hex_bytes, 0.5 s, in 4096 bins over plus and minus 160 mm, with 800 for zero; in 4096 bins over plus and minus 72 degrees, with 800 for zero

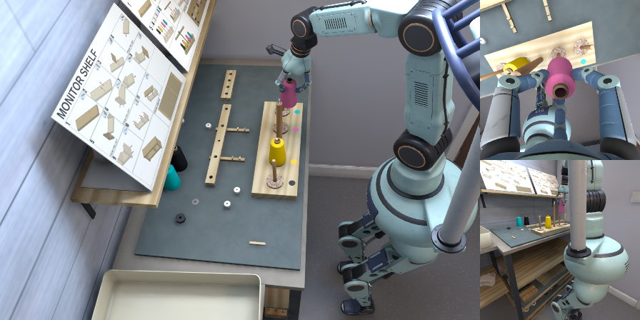R 92 933 1021, -18 98 9, 79 9 60, 41, tips 0 -28 146, 25 14 146, -25 14 146. Base. Camera 2053, -6 79 61, 100 8 0

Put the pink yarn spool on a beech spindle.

7E17F081D7F77F17FBD06800800800800800800800800800800800800
